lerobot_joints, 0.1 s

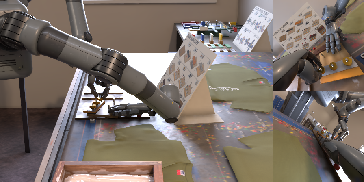R joints 60 45 -96 60 -29 75 52, 479 -105 -23, -18 27 -95, -55 77 32, 28, tips 58 103 74, 33 142 96, 6 152 102, -22 144 97. L joints 114 48 -126 130 -142 47 -65, 413 71 59, 0 1 -100, -95 30 0, 9, tips 12 -36 122, 25 -69 125, 6 -53 122, -14 -42 57. Torso joints 695. Base. Camera -84 -1615 657, 35 88 -32, 93 -37 0
{"right_j1.pos": 60.1, "right_j2.pos": 45.4, "right_j3.pos": -95.6, "right_j4.pos": 59.9, "right_j5.pos": -28.8, "right_j6.pos": 74.5, "right_j7.pos": 52.3, "right_grip.pos": 29, "right_thumb_x.pos": 58.1, "right_thumb_y.pos": 103.3, "right_thumb_z.pos": 73.7, "right_index_x.pos": 33.3, "right_index_y.pos": 142.4, "right_index_z.pos": 96.3, "right_middle_x.pos": 5.6, "right_middle_y.pos": 152.4, "right_middle_z.pos": 101.6, "right_ring_x.pos": -21.9, "right_ring_y.pos": 144.4, "right_ring_z.pos": 97.1, "left_j1.pos": 113.9, "left_j2.pos": 47.9, "left_j3.pos": -126.0, "left_j4.pos": 130.0, "left_j5.pos": -142.4, "left_j6.pos": 46.5, "left_j7.pos": -65.4, "left_grip.pos": 9, "left_thumb_x.pos": 12.0, "left_thumb_y.pos": -35.9, "left_thumb_z.pos": 121.9, "left_index_x.pos": 25.5, "left_index_y.pos": -68.8, "left_index_z.pos": 125.5, "left_middle_x.pos": 5.6, "left_middle_y.pos": -53.5, "left_middle_z.pos": 122.0, "left_ring_x.pos": -13.5, "left_ring_y.pos": -42.4, "left_ring_z.pos": 56.9, "t1.pos": 694.5, "forward.pos": 0.0, "left.pos": 0.0, "turn_left.pos": 0.0}

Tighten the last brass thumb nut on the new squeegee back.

{"right_j1.pos": 60.2, "right_j2.pos": 45.5, "right_j3.pos": -95.7, "right_j4.pos": 60.5, "right_j5.pos": -28.9, "right_j6.pos": 73.5, "right_j7.pos": 53.3, "right_grip.pos": 28, "right_thumb_x.pos": 58.7, "right_thumb_y.pos": 103.1, "right_thumb_z.pos": 73.7, "right_index_x.pos": 33.3, "right_index_y.pos": 143.4, "right_index_z.pos": 96.3, "right_middle_x.pos": 5.6, "right_middle_y.pos": 150.5, "right_middle_z.pos": 103.4, "right_ring_x.pos": -22.0, "right_ring_y.pos": 143.7, "right_ring_z.pos": 96.7, "left_j1.pos": 113.9, "left_j2.pos": 47.9, "left_j3.pos": -125.8, "left_j4.pos": 129.8, "left_j5.pos": -142.1, "left_j6.pos": 46.6, "left_j7.pos": -65.3, "left_grip.pos": 26, "left_thumb_x.pos": 15.0, "left_thumb_y.pos": -27.9, "left_thumb_z.pos": 122.9, "left_index_x.pos": 25.4, "left_index_y.pos": -73.2, "left_index_z.pos": 124.4, "left_middle_x.pos": 5.6, "left_middle_y.pos": -69.4, "left_middle_z.pos": 123.9, "left_ring_x.pos": -13.5, "left_ring_y.pos": -41.4, "left_ring_z.pos": 61.9, "t1.pos": 694.5, "forward.pos": 0.0, "left.pos": 0.0, "turn_left.pos": 0.0}
